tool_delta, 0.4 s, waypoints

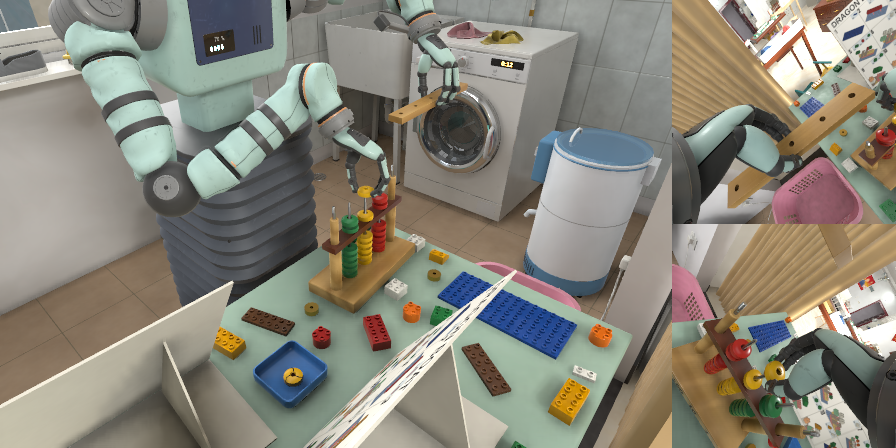R 44 403 721, -2 99 -10, 93 -2 -37, 24, tips 13 20 105, 20 56 105, 5 56 105. L 179 283 855, -10 99 -9, -71 -1 70, 24, tips 13 -21 104, 20 -57 105, 5 -57 104. Base. Camera 1320, -1 55 83, 100 3 0

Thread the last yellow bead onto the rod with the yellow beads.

R503499531500500500485t501512497i499494498m500495498 L500500500500500500485t503472490i499514495m498512496 B500500500
